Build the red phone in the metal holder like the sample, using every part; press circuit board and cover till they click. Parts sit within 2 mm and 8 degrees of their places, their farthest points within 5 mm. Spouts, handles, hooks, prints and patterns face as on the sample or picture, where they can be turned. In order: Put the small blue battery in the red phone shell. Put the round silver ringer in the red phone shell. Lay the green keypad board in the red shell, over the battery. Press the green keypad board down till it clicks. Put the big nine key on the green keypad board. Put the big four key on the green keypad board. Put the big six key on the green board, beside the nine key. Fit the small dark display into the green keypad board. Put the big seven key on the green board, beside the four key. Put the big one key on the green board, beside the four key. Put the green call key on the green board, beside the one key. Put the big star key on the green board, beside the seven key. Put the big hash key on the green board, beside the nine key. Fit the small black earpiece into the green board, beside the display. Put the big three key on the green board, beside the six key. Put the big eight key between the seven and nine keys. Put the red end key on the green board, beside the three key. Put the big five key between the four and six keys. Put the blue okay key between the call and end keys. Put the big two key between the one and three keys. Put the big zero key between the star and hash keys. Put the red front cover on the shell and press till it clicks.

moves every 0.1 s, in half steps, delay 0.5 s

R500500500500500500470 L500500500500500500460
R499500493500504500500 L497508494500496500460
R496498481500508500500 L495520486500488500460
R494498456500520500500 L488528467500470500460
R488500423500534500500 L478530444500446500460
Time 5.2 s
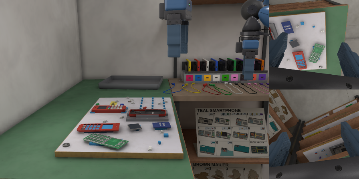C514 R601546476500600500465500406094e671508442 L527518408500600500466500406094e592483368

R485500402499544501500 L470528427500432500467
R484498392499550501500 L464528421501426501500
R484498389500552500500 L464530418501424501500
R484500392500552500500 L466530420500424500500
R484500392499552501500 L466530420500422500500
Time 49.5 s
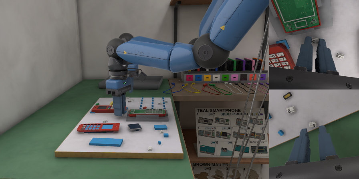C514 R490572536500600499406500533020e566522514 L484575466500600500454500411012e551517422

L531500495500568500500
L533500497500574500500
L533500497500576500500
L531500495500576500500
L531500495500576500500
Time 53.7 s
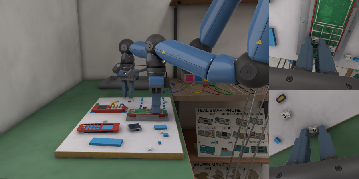C514 R490578537500600499408500539020e566523514 L517573462500600500507500600015e576528409

hold
L500492500
L500486500500498500535
L499484496500490500500
L495486491500476500500
L491490484500454500500
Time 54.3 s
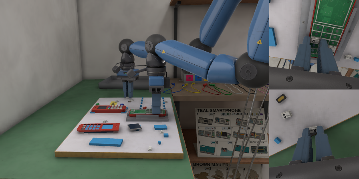C514 R490578537500600499408500539012e566523514 L517573462500600500507500600017e576528409

L487496477500436500500
L485500473500426500500
R500498500 L485500473500424500500
R501492499 L485500473500424500500
R502482496501496501500 L485500473500422500500
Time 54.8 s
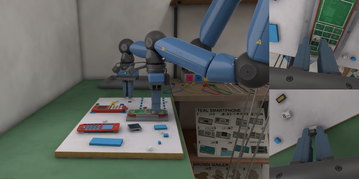C514 R490578537500600499408500539012e566523514 L516570461500600500498500600025e575528409

R506470483501486501500 L484500471500422500500
R514464465500472500500 L485498473500422500500
R522470441499452499500 L485498473500422500500
R528480422500436497500 L484500471500422500500
R532492412501428499500 L484500471500422500500
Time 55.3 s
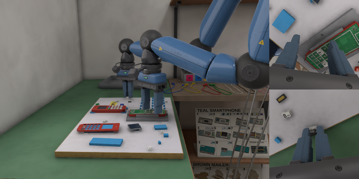C514 R490577537500600499408500539012e567523513 L512569454500600500435500576052e575528407

R533498409500426500500 L485500473500422500500
R534500410497426500500 L485498473500422500500
R532500412499426499500 L484498474500424500500
R531500410500426500500 L484500474500424500500
R533500409500426500500 L485500473500422500500
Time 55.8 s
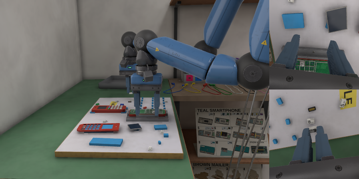C514 R494570524500600500400500504012e572525509 L508569446500600500400500510052e575529405

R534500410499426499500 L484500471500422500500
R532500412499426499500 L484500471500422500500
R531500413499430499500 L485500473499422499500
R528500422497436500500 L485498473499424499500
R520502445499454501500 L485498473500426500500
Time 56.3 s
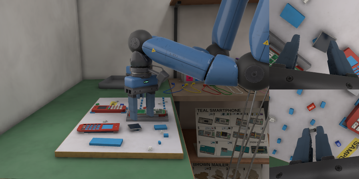C514 R503570499500600501423500437012e582528502 L503569438500600501421500439052e574528404

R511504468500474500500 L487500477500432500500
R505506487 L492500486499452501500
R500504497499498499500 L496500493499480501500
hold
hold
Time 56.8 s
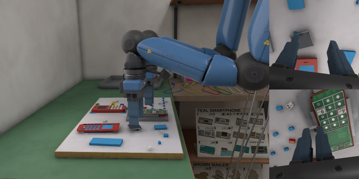C514 R512570475500600500481500402012e586529498 L499569430500600500484500401052e572528403

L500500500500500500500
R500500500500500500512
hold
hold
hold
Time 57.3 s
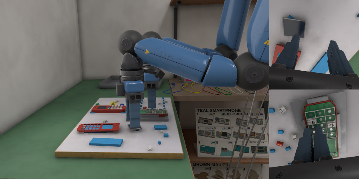C514 R513571470500600500493500400008e587529497 L497570427500600500520500402052e571528402

hold
hold
hold
R500496500
R500492500
R500492500501504501500
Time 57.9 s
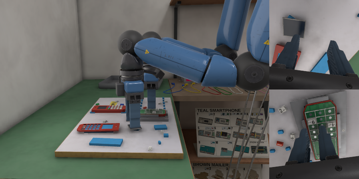C514 R513571470500600500493500400020e587529497 L497570427500600500520500402052e571528402

R500496503501512501500
R500498508500532500500
R497498514499552501500
R497500517499566501500
R498500518500574500500
R497500520500576500500
R497500520500576500500
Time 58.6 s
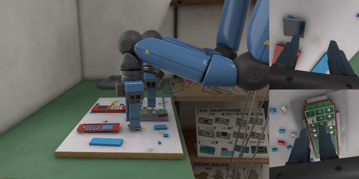C514 R513570470500600500488500401020e587529497 L497570427500600500520500402052e571528402

R498500518500576500500
R497498520500576500500
R497498520500576500500
R497500520500576500500
R497502520500576500500
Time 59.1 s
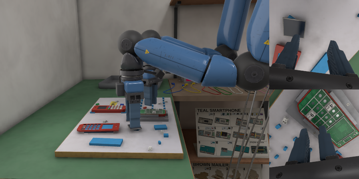C514 R513569475499600500432500427020e587529498 L497570427500600500520500402052e571528402

R498506518500572500500
R500514514500556500500
R498518510500540500500
R500516506500522500500
R501512501
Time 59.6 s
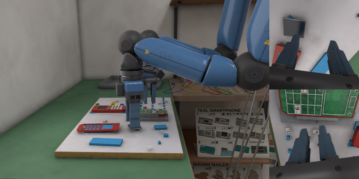C514 R512569481500600500400500491020e587529499 L497570427500600500520500402052e571528402

R500506500
R500502500
hold
hold
R500504500
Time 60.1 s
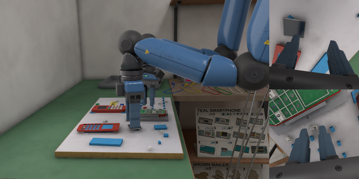C514 R511573484500600500407500538020e588529500 L497570427500600500520500402052e571528402

R501510499
R501514499
R500514500
R500510500
R500508500
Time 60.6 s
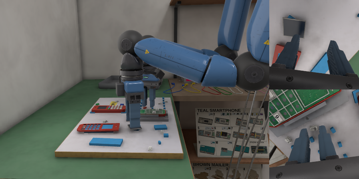C514 R511574484500600500407500538020e588530500 L497570427500600500520500402052e571528402

R500506500
hold
hold
hold
R500498500500500500489
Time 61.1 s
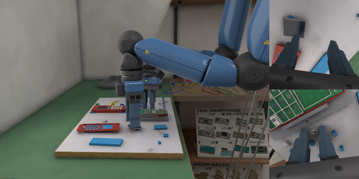C514 R511578484500600500407500538020e589530500 L497570427500600500520500402052e571528402

hold
hold
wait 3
R500500500500500500497
hold
hold
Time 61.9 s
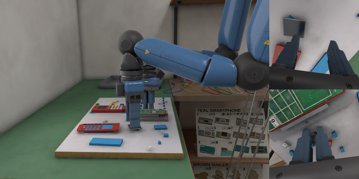C514 R511578484500600500407500538012e589530500 L497570427500600500520500402052e571528402

R500492500
R500482500
R501472499500498500500
R501466499500494500500
R503470494500478500500
R505478490500460500500
R505488485500444500500
R505496482500434500500
R505500482500430500500
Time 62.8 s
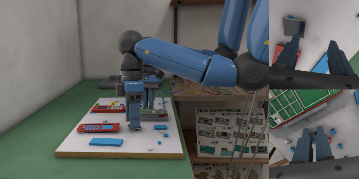C514 R511574484500600500407500537012e588530500 L497570427500600500520500402052e571528402

R505500482500428500500
R505500482500428500500
R505500482500430500500
R505500482500430500500
R505500482500428500500
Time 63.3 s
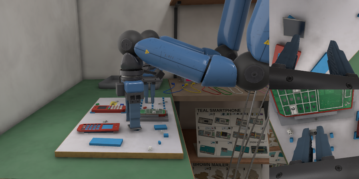C514 R512569481500600500400500496012e588529499 L497570427500600500520500402052e571528402

R505500482500428500500
R505500482500430500500
R506500483500432500500
R505500485500440500500
R503502489500458500500
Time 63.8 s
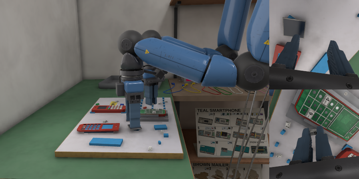C514 R513569476500600500425500433012e588529498 L497570427500600500520500402052e571528402

R503504494500478500500
R501506499500490500500
R500506500
hold
hold
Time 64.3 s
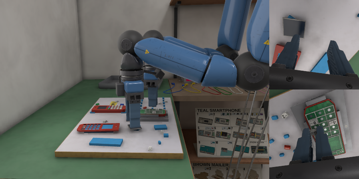C514 R515570471500600500482500402012e588529498 L497570427500600500520500402052e571528402

hold
R500502500
R500506500
R501506499
hold
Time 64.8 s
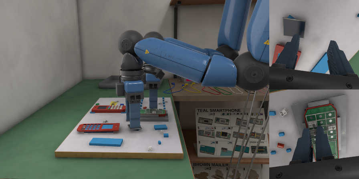C514 R515571470500600500493500400012e588529497 L497570427500600500520500402052e571528402

R500500500
hold
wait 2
R501498501
hold
R500500500
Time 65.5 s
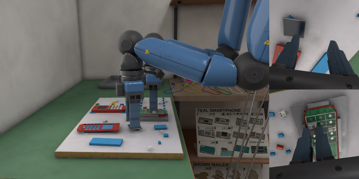C514 R515572470500600500492500400012e589529498 L497570426500600500520500402052e571528402

hold
hold
R500500500500500500505
hold
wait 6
R500494500
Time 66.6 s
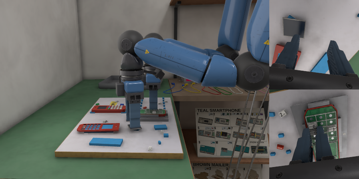C514 R515572470500600500492500400013e589529498 L497570427500600500520500402052e571528402

R501490501500500500497
R504488513500498500500 L500498503
R508488529500494500500 L501500510
R512492557500490500500 L505506528500498500500
R519498581500488500500 L504512545500496500500
R523500594500486500500 L504518548500496500500
R524500598501484499500 L503520538
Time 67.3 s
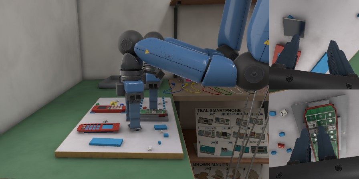C514 R515571471499600500493500400017e589529498 L497570427500600500520500402052e571528402

R523500594501484499500 L502516520
R520500583503486500500 L500510506
R512500557503490500500 L500506500
R506500530
R504500513500498500500
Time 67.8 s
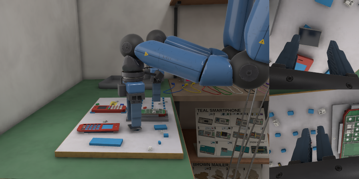C514 R520569490499600499504499400014e596530501 L498573436500600500522500402052e570528404

hold
hold
hold
L499502499500498500500
L499506499
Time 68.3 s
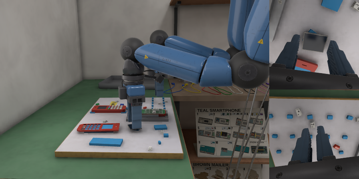C514 R524570506500600500513500401014e601531503 L498575438500600500522500402052e570528405

L499508499
L501508499
L501506499
hold
hold
hold
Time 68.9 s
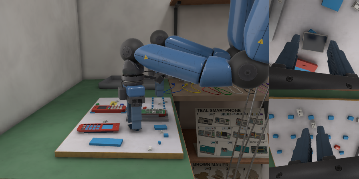C514 R524569507500600500513500401014e601531503 L497576438500600500523500403052e570528405

L500498500500500500486
hold
hold
hold
hold
hold
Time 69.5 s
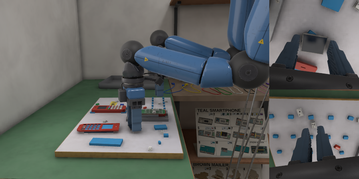C514 R524570507500600500513500401014e601531503 L498577437500600500523500403052e570528405

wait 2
R500508500 L501492501
R500516500 L501482504
R500520500 L502474517500504500500
R500518500 L505468537500510500500
R500512500 L509472565500520500500
L513484587500526500500
L515494595500528500500
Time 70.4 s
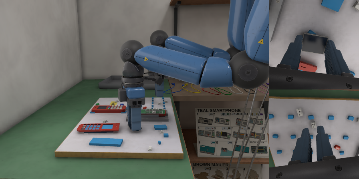C514 R524570507500600500513500401014e601531503 L498576437500600500523500403043e570528405

L514498591501528499500
L511504567501520499500
L507508540500512500500
L504508519501506501500
L501506504
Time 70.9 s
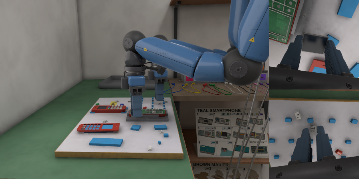C514 R524574507500600500513500401014e602531503 L500570451500600500509500400043e567526410

hold
hold
hold
hold
L500500500
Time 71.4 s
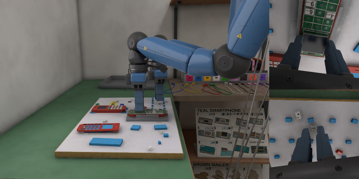C514 R524574507500600500513500401014e602531503 L502571467500600500493500400043e564524417

L499500501
hold
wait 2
R500504500 L500504500
R500508500501498499500 L500508500
R500512500 L501508499
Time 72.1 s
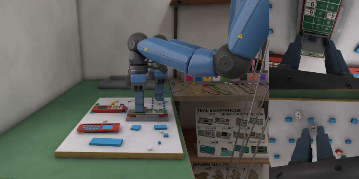C514 R524574507500600500513500401014e602531503 L502571467500600500493500400043e564524417

R500514500500498500500 L501508499
R500512500
R500508500 L500502500
R500504500
hold
hold
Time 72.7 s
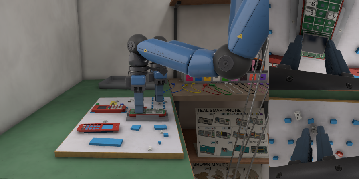C514 R523576507500600500514500401014e602531503 L502573467500600500493500400043e564524417

R500500500500500500492 L500502500500500500510
L500502500500500500505
hold
hold
hold
hold
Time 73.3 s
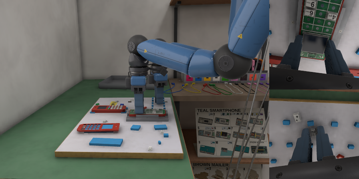C514 R524578507500600500515500401014e602531503 L502573467500600500493500400043e564524417

hold
hold
R500492500 L500492500
R500482500 L501486499500500500472
R500470494500506500500 L500482492
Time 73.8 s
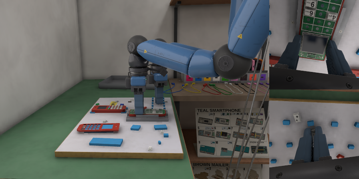C514 R523578507500600500515500401007e602531503 L502574467500600500493500400048e564524417

R499464487500516500500 L502480479
R497470470500534500500 L504488449500502500500
R494480450500554500500 L507496420
R493490440500568500500 L506500401
R492496436500574500500 L506500395
R492498436500574500500 L508500394499502499500
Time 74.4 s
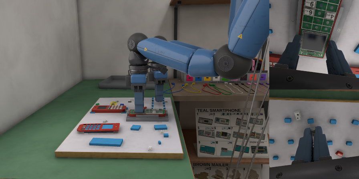C514 R523574506500600500513500401007e602531503 L502571466500600500493500400047e564524417

R493500438499574501500 L508500394
R493500438499576501500 L508500394
R492500436499576499500 L505500394499502501500
R494500435499574499500 L505504394
R492500436499574501500 L506508398
